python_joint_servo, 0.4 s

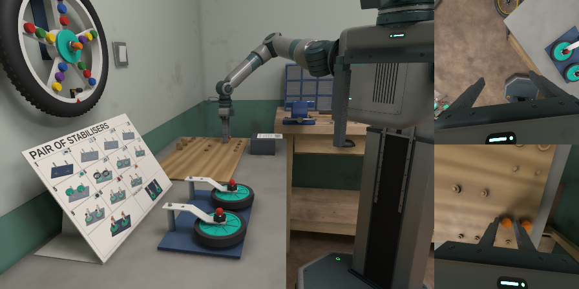R joints 62 114 -97 111 89 -55 40, 214 -695 29, 0 0 -100, -70 -72 0, 43. L joints 107 52 -89 107 104 -100 71, 562 299 304, 0 0 -100, 26 -97 0, 128. Torso joints 679. Base. Camera 978 519 442, -48 -83 -29, -86 51 -4
right.servo_j([1.080, 1.996, -1.692, 1.939, 1.558, -0.968, 0.706])
right.gripper.move(0.043)
left.servo_j([1.861, 0.903, -1.562, 1.860, 1.808, -1.744, 1.239])
left.gripper.move(0.128)
torso.move(0.679)
base.move(0.000, 0.000, 0.000)

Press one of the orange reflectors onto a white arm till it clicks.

right.servo_j([1.079, 1.997, -1.691, 1.939, 1.560, -0.970, 0.704])
right.gripper.move(0.000)
